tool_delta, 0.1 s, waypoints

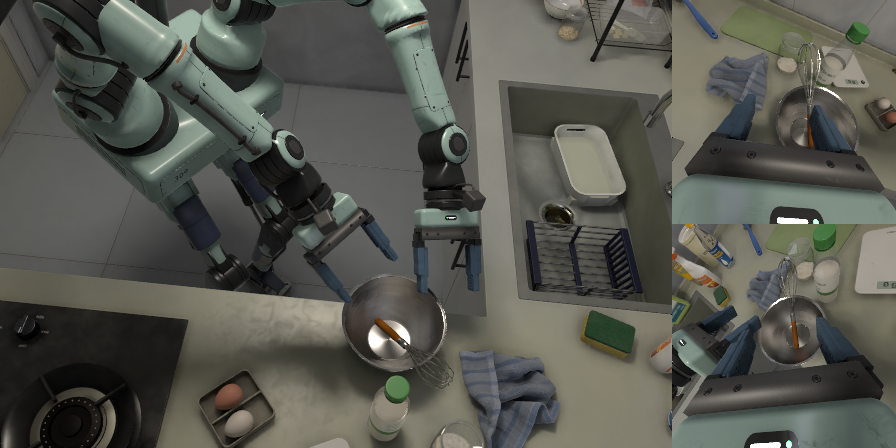R 76 782 445, 61 66 -44, -73 25 -63, 85. L 214 836 458, 5 55 -83, -99 -6 -10, 75. Camera 985, 3 82 56, 100 -4 0

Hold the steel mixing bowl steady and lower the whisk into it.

R499500501500500500500 L513501468500500501510
